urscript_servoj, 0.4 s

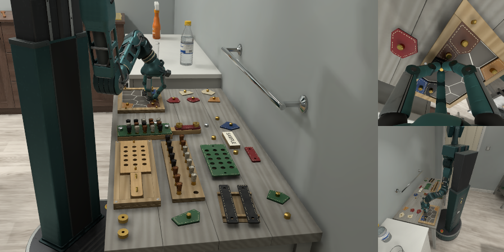R joints -105 4 111 -35 -94 -127, 49 349 30, 0 0 -100, -73 -68 0, 8, tips 0 -10 151, 10 6 151, -13 8 152. Torso joints 621. Base. Camera 821 -853 576, -40 81 -43, 89 46 5
servoj([-1.8369, 0.0762, 1.9460, -0.6065, -1.6365, -2.2153])
rq_move(241)
set_thumb([0.000, -0.010, 0.151])
set_index([0.010, 0.006, 0.151])
set_middle([-0.013, 0.008, 0.152])
set_torso([0.621])
set_base([0.000, 0.000, 0.0000])

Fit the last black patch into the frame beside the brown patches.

servoj([-1.8368, 0.0764, 1.9507, -0.6072, -1.6408, -2.2186])
rq_move(235)
set_thumb([0.000, -0.012, 0.151])
set_index([0.012, 0.007, 0.151])
set_middle([-0.016, 0.009, 0.152])
set_base([0.000, 0.000, -0.0006])
